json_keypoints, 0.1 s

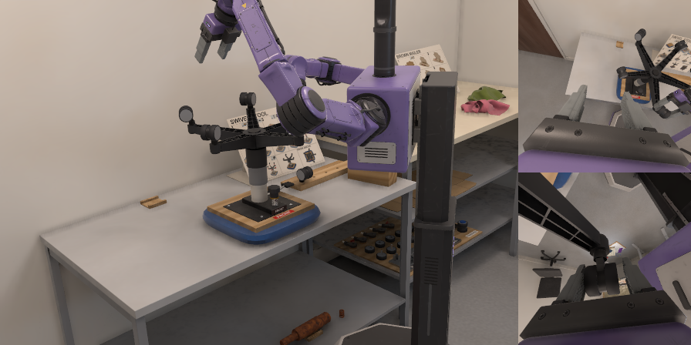R 300 47 1094, -24 56 -79, -91 -42 -2, 63. L 448 334 1368, 54 -31 -78, -50 -87 0, 62. Base. Camera -206 1754 1600, 33 -88 -34, -94 -34 -6
{"right": {"points": [328.9, -21.1, 1188.8, 337.7, 64.0, 1094.8, 262.0, 29.4, 1093.3]}, "left": {"points": [383.7, 370.8, 1462.2, 427.6, 298.2, 1367.9, 468.7, 369.4, 1368.1]}, "base": [0.0, 0.0, 0.000]}

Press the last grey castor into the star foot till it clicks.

{"right": {"points": [329.3, -21.4, 1188.5, 338.2, 63.6, 1094.5, 262.5, 29.1, 1093.0]}, "left": {"points": [384.2, 370.5, 1462.0, 428.1, 297.9, 1367.7, 469.2, 369.2, 1367.8]}, "base": [0.1, 0.0, 0.000]}
